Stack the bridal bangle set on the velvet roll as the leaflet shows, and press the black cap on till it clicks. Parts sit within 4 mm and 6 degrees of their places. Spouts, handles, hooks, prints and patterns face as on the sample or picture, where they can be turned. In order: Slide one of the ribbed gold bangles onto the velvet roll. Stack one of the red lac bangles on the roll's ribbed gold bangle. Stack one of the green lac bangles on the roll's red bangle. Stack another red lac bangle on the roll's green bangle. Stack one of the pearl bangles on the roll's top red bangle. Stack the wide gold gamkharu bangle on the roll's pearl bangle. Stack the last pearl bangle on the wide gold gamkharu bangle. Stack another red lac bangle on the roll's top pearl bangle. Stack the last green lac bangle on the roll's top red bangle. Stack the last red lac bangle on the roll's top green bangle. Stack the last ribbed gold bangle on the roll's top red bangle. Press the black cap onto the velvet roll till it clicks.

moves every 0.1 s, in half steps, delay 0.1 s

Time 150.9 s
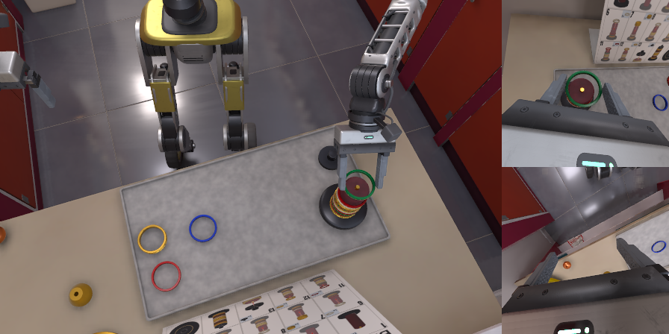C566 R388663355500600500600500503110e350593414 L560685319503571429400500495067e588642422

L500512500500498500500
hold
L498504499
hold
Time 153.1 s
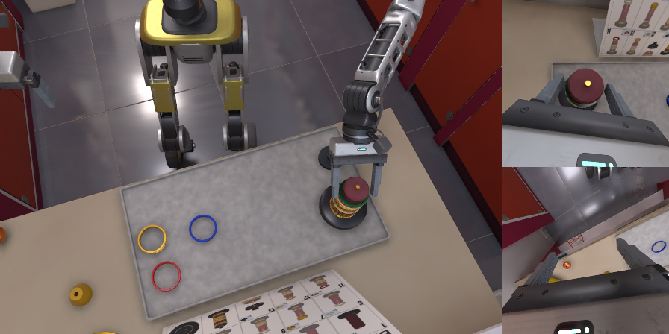C566 R388663355500600500600500503110e350593414 L560698318504571429400500494076e588644421

L497448503
L484446497500502500500
L464456489e496488478
L442474478500504500500e490492455
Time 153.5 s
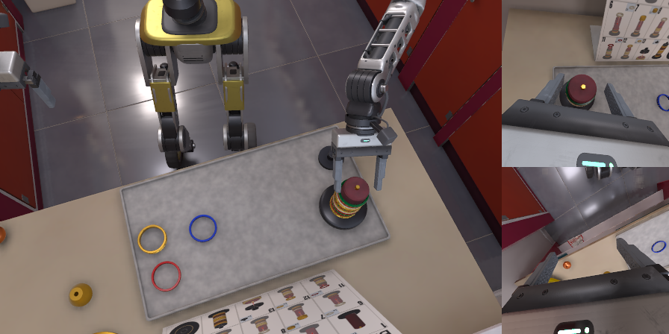C566 R388663355500600500600500503110e350593414 L559688319504570429400500495076e588643422

L422490468500504500500e484498437
L407504462500506500500
L402508458500506500500
L401516460500506500500
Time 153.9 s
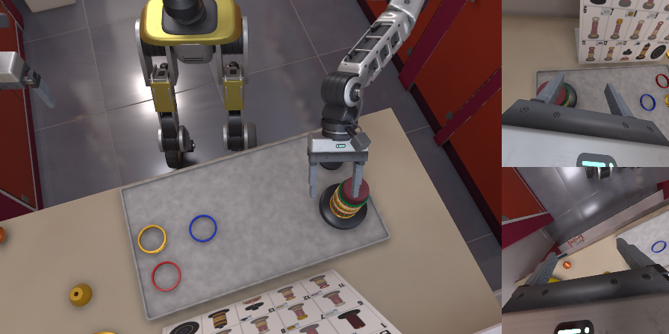C566 R388663355500600500600500503110e350593414 L540686311501571429400500499076e583642405

L401524460500506500500
L403530460500504500500
L405534461500504500500
L405534461500506500500e439514432
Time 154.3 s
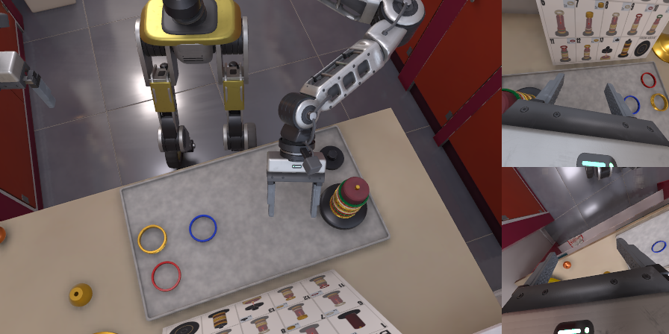C566 R388663355500600500600500503110e350593414 L521690304499571429400500502076e575645392

L405536461500506500500
L405534461500506500500
L405536463500506500500
L405534461498506501500
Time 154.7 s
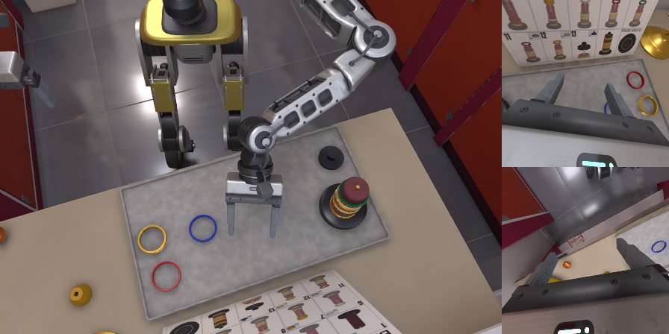C566 R388663355500600500600500504110e350593414 L500698295496571430400500506076e560649377

L405536463499506502500
L407536462500506500500
L407536462500506500500
L407536462498506499500
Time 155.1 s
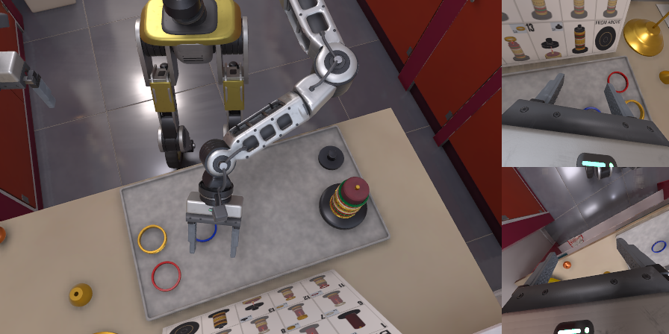C566 R388663355500600500600500503110e350593414 L477707286492571430401500511076e536656366

L409536462498506499500
L418538467500504500500
L435540474500504500500
L455538482
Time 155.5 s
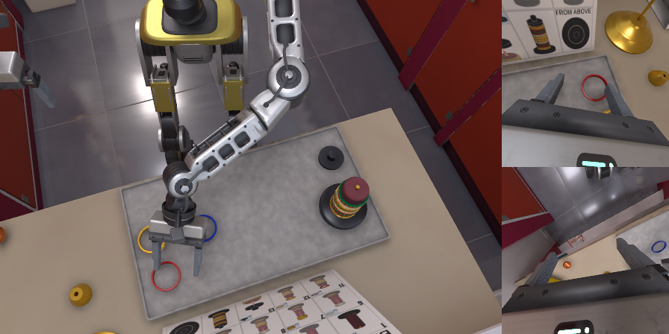C566 R388663355500600500600500503110e350593414 L460714279490571430401500514076e518659364

L478532489
L495520496
L501508498
hold
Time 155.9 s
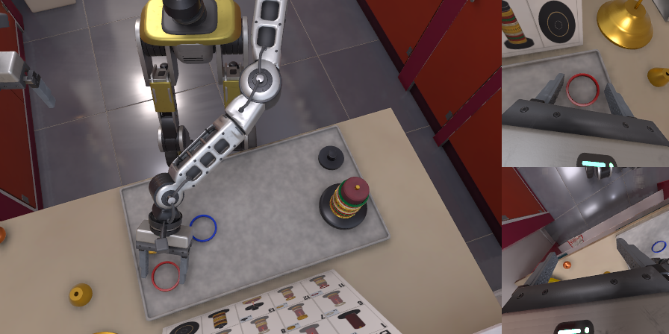C566 R388663355500600500600500504110e350593414 L454720277489571430401500515076e507663366

hold
hold
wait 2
L502500499
hold
